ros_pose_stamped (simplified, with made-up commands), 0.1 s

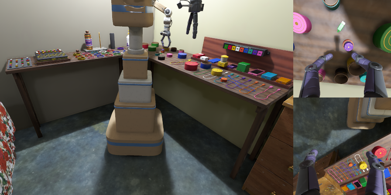R 308 -338 1035, 0 0 -100, 0 100 0, 126, tips 0 -74 146, 0 74 147. L 280 501 808, 1 -1 -100, -70 71 -1, 49, tips 0 33 146, 0 -33 147. Base. Camera 82 -1216 1142, 1 87 -49, 100 1 3
right_pose: {position: {x: 0.3076, y: -0.3380, z: 1.0349}, orientation: {x: 0.000, y: 1.000, z: 0.000, w: 0.000}}
right_gripper: {position: 0.1261}
right_thumb: {thumb_x: 0.0000, thumb_y: -0.0744, thumb_z: 0.1461}
right_index: {index_x: 0.0000, index_y: 0.0737, index_z: 0.1467}
left_pose: {position: {x: 0.2800, y: 0.5013, z: 0.8077}, orientation: {x: -0.379, y: 0.925, z: -0.004, w: 0.003}}
left_gripper: {position: 0.0491}
left_thumb: {thumb_x: 0.0000, thumb_y: 0.0328, thumb_z: 0.1460}
left_index: {index_x: 0.0000, index_y: -0.0329, index_z: 0.1470}
base: {forward: 0.0000, left: 0.0000, turn_left: 0.000}

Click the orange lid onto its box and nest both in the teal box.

right_pose: {position: {x: 0.3073, y: -0.3380, z: 1.0349}, orientation: {x: 0.000, y: 1.000, z: 0.001, w: 0.000}}
right_index: {index_x: 0.0000, index_y: 0.0736, index_z: 0.1468}
left_pose: {position: {x: 0.2884, y: 0.4979, z: 0.8171}, orientation: {x: -0.371, y: 0.929, z: 0.000, w: 0.002}}
left_gripper: {position: 0.0494}
left_thumb: {thumb_x: 0.0000, thumb_y: 0.0334, thumb_z: 0.1460}
left_index: {index_x: 0.0000, index_y: -0.0338, index_z: 0.1469}
base: {forward: 0.0001, left: 0.0000, turn_left: -0.001}
